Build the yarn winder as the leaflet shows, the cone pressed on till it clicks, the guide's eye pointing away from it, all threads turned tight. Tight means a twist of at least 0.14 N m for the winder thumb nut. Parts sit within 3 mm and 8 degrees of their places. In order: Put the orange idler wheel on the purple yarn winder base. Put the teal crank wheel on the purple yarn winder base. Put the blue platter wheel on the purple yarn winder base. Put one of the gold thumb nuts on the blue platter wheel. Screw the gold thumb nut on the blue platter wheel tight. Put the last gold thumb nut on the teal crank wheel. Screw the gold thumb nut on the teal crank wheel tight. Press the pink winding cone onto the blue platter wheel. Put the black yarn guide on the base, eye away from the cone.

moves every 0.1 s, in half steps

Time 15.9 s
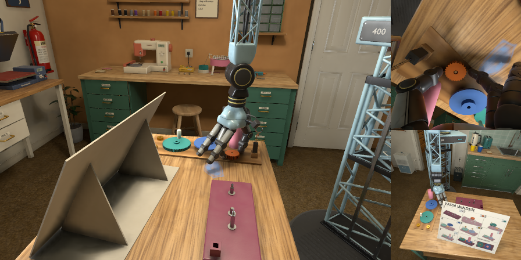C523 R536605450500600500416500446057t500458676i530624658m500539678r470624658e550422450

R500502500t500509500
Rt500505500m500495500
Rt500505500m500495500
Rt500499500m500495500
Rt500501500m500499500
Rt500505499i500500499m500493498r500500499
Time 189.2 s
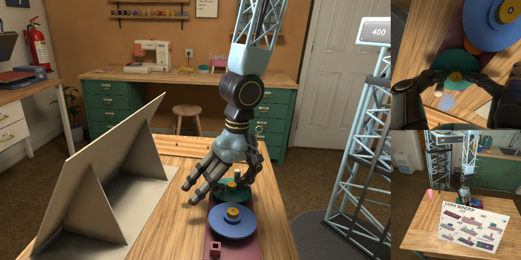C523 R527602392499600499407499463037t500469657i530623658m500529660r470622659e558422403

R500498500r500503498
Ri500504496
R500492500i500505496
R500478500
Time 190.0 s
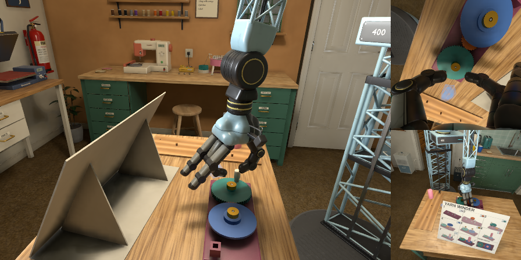C523 R527588392499600499407499463037t500469657i530625657m500529660r470625657e562412405

R500444500
R500464500
R500482500
hold
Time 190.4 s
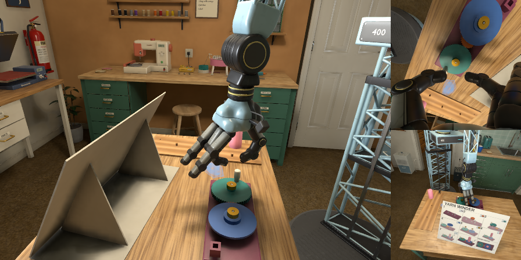C523 R527582392499600499407499463037t500469657i530625657m500529660r470625657e566405406

R498498499
hold
hold
Rt500499502m500501502
Rt500490511m500511511
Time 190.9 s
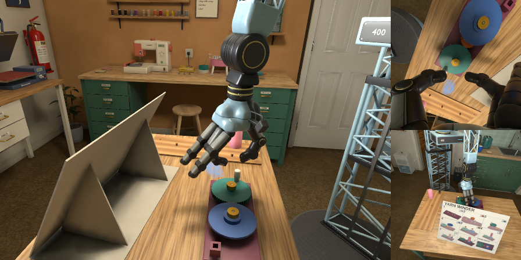C523 R527581392499600499407499463038t500468659i530625657m500530661r470625657e566405406

Rt500471519m500533519
Rt500452518m500550516
Rt500451508m500543507
Rt500469501
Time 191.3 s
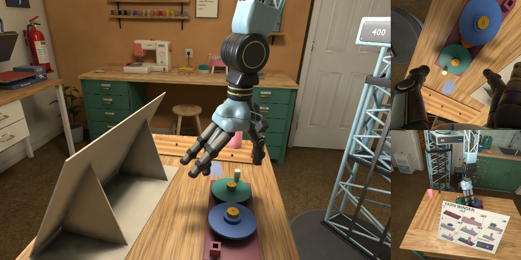C523 R527581392499600499407499463139t500419679i530625657m500581680r470625657e566405406

Rt500483497m500513498
Rt500493498
hold
R503496505497504501500t500501500m500497500
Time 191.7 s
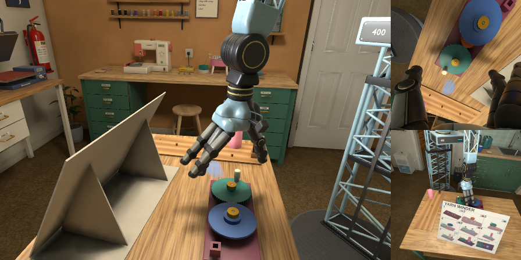C523 R527581392499600499407499463152t500408676i530625657m500590678r470625657e566405406

R507488517491512503500t500505500m500492500
R509482530485522508500t500508500m500490500
R508482539482524509500t500510499m500490499
R508484539481524506500t500510499m500490499
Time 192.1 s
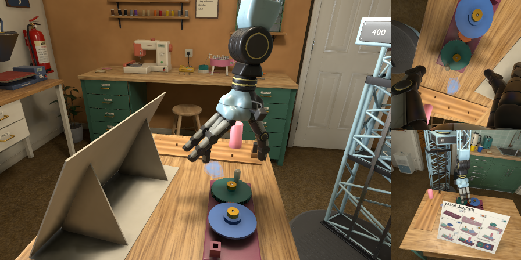C523 R528578398493599490403491478135t500418676i530625657m500577678r470625657e564401418

R506486540481524506500t500508499m500490500
R503488543481526506500t500507499m500490500
R500490544481524506500t500507500m500489500
R497492546483522507500t500507500m500489500
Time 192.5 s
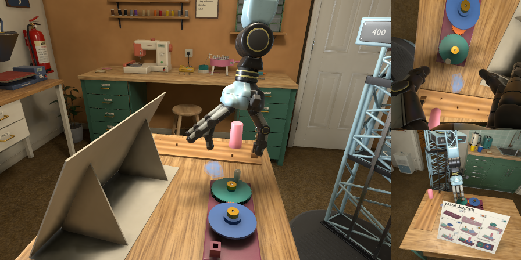C523 R529576406486597480401485497113t500427676i530625657m500564678r470625657e562399442

R497492547483522507500t500508500m500489500
R497492547481524506500t500509500m500489500
R496494549480524508500t500509500m500489500e507522631
R496496551480526508500t500509500m500488500e513526626
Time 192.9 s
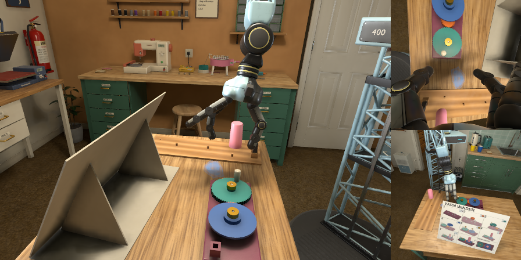C523 R527574417476593471403480516091t500436676i530625657m500551678r470625657e562401467

R494496549478528509500t500509500m500489500e517530626
R497496552478530509500t500509500m500495500e522534625
R500496563476532509500t500509500m500496500e530534626
R504494575476538509500t500509500m500498500e539532625
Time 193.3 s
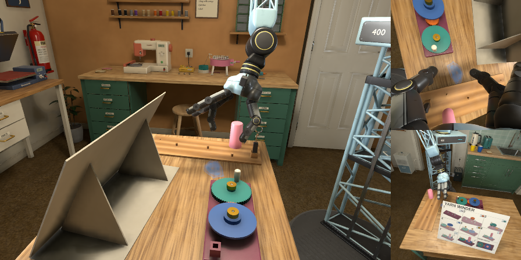C523 R526573429463586465411478540073t500446676i530625657m500543678r470625657e567407491

R509494587476542509500t500510500e545526612
R516492598477544505500t500502500m500495500e547514592
R525494603478544503500t500510499i500496503m500483497r500497502e553512589
R530496605478546501500t500502500i500500499m500501500r500500499e563518601
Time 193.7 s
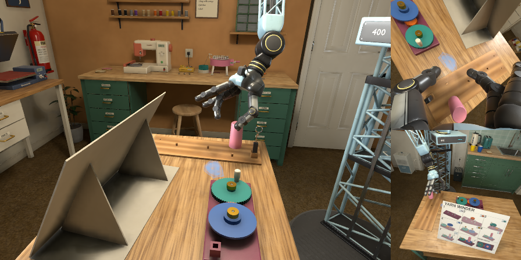C523 R530571449449579466429484569055t500454676i530622659m500533677r470622659e577410511

R540504600478548501500t500502500i500501499m500503501r500501499
R549512594478550503500t500501500m500509501
R554522579480546504500
R553530562482542503500
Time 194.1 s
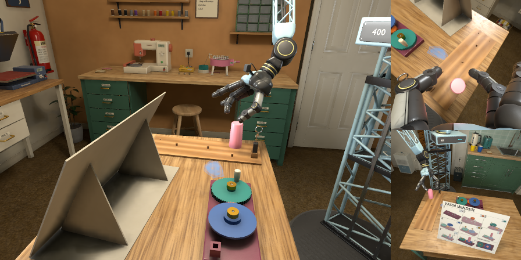C523 R540574467437573474457496590062t500456676i530625657m500541678r470625657e591418533

R539534540487530502500m500501500
R522532518494516500500
R507522504
R501510498500502500500
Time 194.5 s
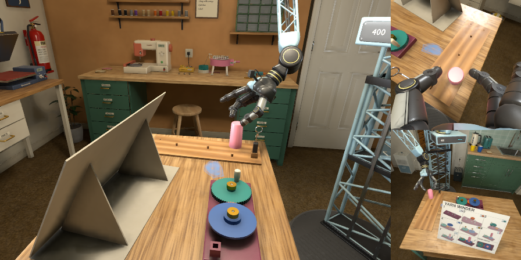C523 R544580471435572477467500595062t500456676i530625657m500541678r470625657e596428542

hold
hold
R500500500
hold
hold
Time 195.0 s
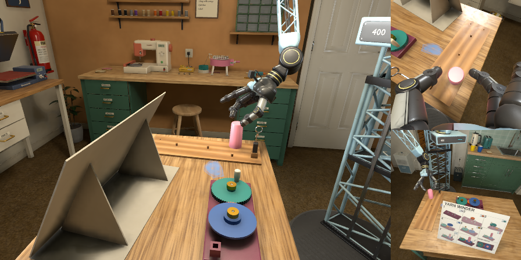C523 R544580471434572478468500595062t500456676i530625657m500541678r470625657e596429542

R500502500
R500512500
R502526501
R501538503
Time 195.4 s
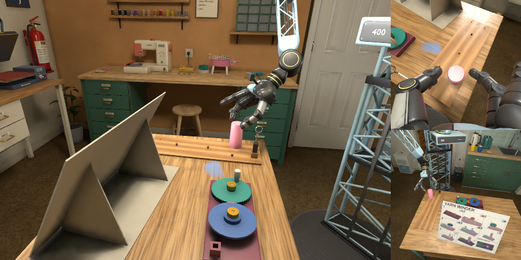C523 R544583471434572478468500595062t500456676i530625657m500541678r470625657e595432542

R501544503
R501542503
R502538501
R502530501
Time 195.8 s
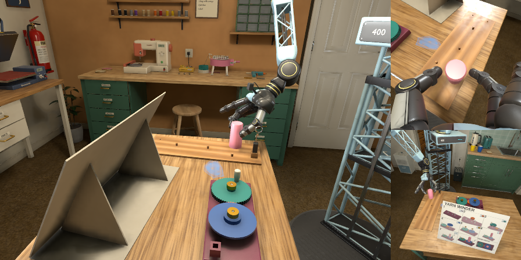C523 R544592472434572477468500595062t500456676i530625657m500541678r470625657e594441544

R501522498
R500512500
hold
hold
hold
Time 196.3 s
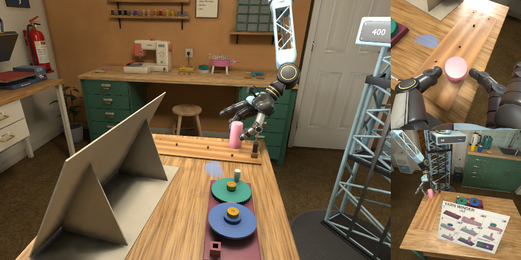C523 R544594472434572478468500595062t500456676i530625657m500541678r470625657e593445544

Rt500502500m500499500
Rt500505500m500495500
Rt500508500m500492500
Rt500511500m500489500
Rt500508500m500494500
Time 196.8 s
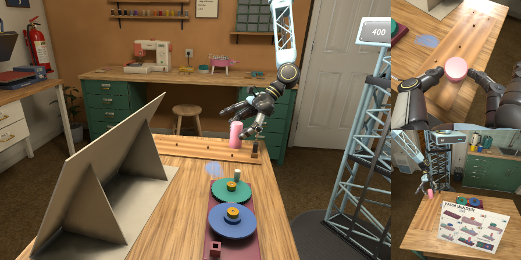C523 R544594472434572478468500595048t500463676i530625657m500534678r470625657e593444544

Rt500505499i500498502m500493499r500498502
Rt500511497i500493506m500483495r500494505
Rt500518494i500493506m500472490r500493506
Rt500518494i500492506m500472490r500492506
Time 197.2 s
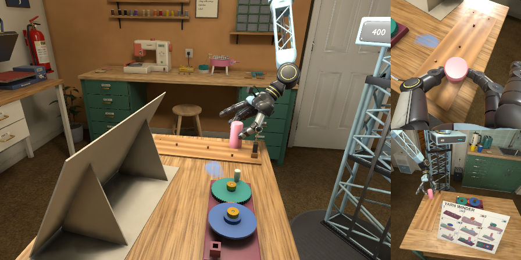C523 R544594472434572478468500595040t500466675i530620661m500530677r470620661e593444544

Rt500519494i500492506m500471490r500492506
R500496500i500492506r500492506
R500484500i500492505r500492505
R501468498i500492505r500492505
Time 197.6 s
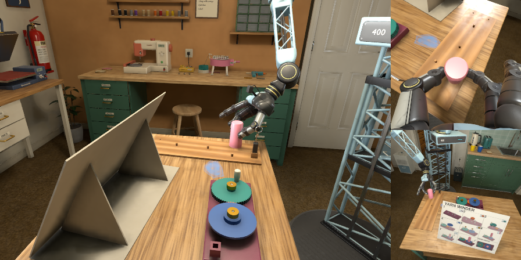C523 R544593472434572478468500595040t500467675i530610668m500530677r470610668e593443544

R499446496500498500500i500492505r500492505
R499428491500496500500i500492505r500492505
R494414473500494500500i500493504r500493504
R491410451500494500500
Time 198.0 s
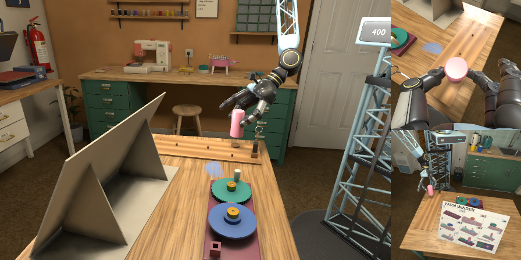C523 R544579469435572476466500594040t500467675i530601674m500530677r470601674e595428541

R487424424500494500500
R483446406499494502500
R481472392499494502500i500498501r500498501
R482490389500494500500
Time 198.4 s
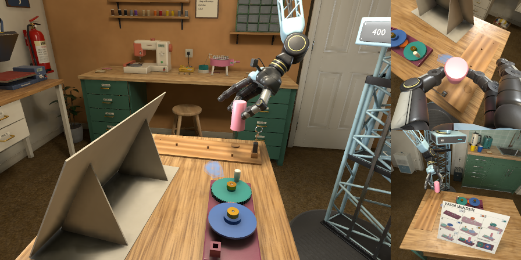C523 R541567451436572473462500592040t500467675i530598675m500530677r470599675e585418527

R482498384500494500500
R483500387500494500500
R483500387
R483500387500496500500
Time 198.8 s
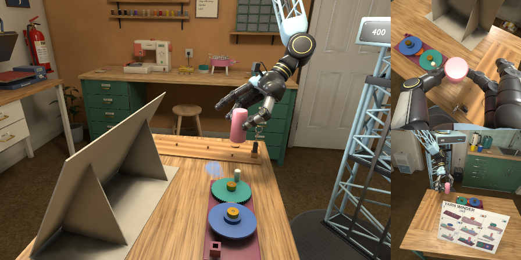C523 R537567427437572471458500591040t500467675i530597676m500530677r470597676e569421509

R482500384502494501500
R481498386502494501500
R483498387500496500500
R482498389500496500500
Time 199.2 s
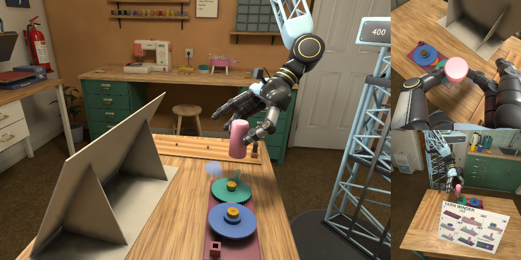C523 R533567403438572469455500589040t500467675i530597676m500530677r470597676e558423488

R483500387500494500500e466514413
R483500387500494500500e471514410
R483502387500496500500e473514409
R482506389500496500500e477516406
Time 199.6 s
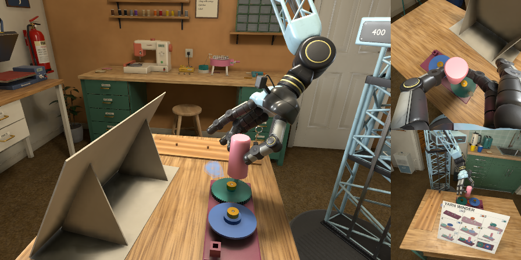C523 R529567380439572467452500588040t500467675i530597676m500530677r470597676e551426469

R485520400500496500500
R487530420500494500500
R492534453
R497530482
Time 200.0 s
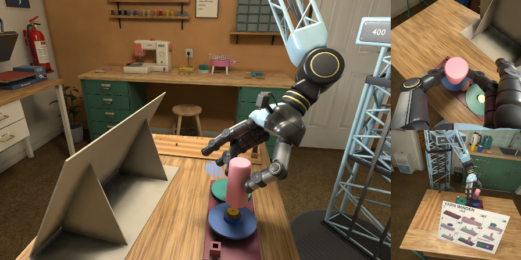C523 R526573362440572465449500586040t500467675i530597676m500530677r470597676e547432454

R501518498
R500506500
hold
hold
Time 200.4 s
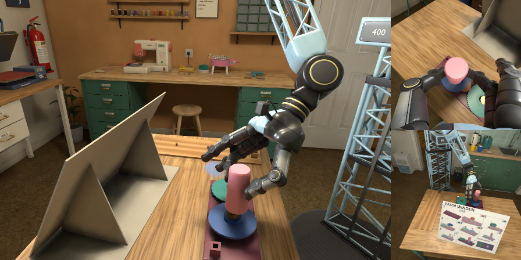C523 R526575362440572465449500586040t500467675i530597676m500530677r470597676e546435454

hold
R497502501
R496504501
R494506500
R494506500
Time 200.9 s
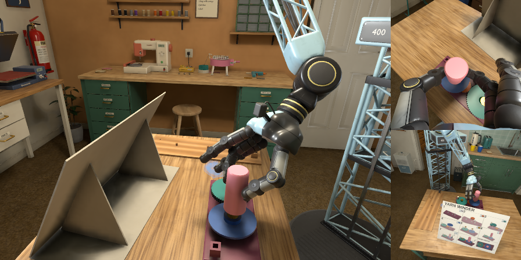C523 R525576362440572465449500586040t500467675i530597676m500530677r470597676e546435454

R496508499
R498508499
R500510500
R500510500
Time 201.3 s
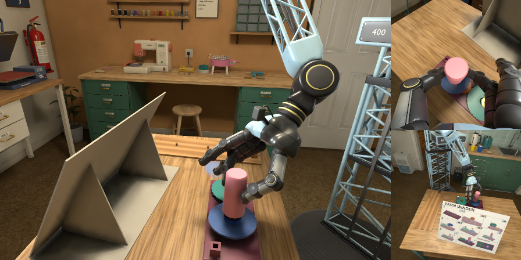C523 R524578362440572465449500586040t500467675i530597676m500530677r470597676e546437454

R500510500
R500510500
R500510500
R500510500
